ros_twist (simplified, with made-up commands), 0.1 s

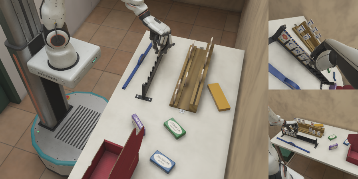R 513 252 96, 13 -32 -94, 98 18 8, 6, tips 21 53 177, 33 80 178, 9 80 178, -14 60 80, -31 60 72. Base. Camera 934 -836 1118, -31 58 -75, 89 45 -2

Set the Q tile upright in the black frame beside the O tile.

twist: {linear: {x: 0.038, y: 0.016, z: 0.130}, angular: {x: 0.00, y: 0.00, z: 0.00}}
gripper: {position: 0.011}
thumb: {thumb_x: 0.000, thumb_y: -0.035, thumb_z: 0.000}
index: {index_x: -0.001, index_y: 0.031, index_z: -0.001}
middle: {middle_x: 0.000, middle_y: 0.028, middle_z: -0.001}
ring: {ring_x: 0.001, ring_y: -0.007, ring_z: 0.011}
little: {little_x: 0.002, little_y: -0.010, little_z: 0.016}
cmd_vel: {linear: {x: 0.000, y: 0.000}, angular: {z: 0.00}}
